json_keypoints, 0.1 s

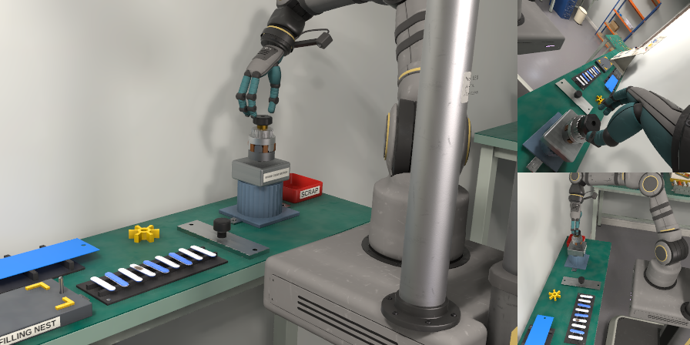R 469 -79 1004, 0 -1 -100, -6 100 -1, 41, tips 13 12 105, 20 66 106, 5 66 105. Base. Camera -483 821 1264, 70 -66 -28, -68 -73 3
{"arm": {"points": [469.5, -77.6, 1124.1, 470.8, -109.3, 1004.4, 466.9, -47.9, 1003.9], "thumb": [12.7, 12.1, 104.7], "index": [20.1, 66.1, 105.6], "middle": [5.3, 66.3, 105.3]}, "base": [0.0, 0.0, 0.000]}

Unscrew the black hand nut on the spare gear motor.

{"arm": {"points": [469.6, -77.8, 1124.2, 452.9, -104.3, 1004.4, 484.3, -52.1, 1003.9], "index": [19.6, 66.9, 105.4], "middle": [5.2, 66.2, 105.3]}}
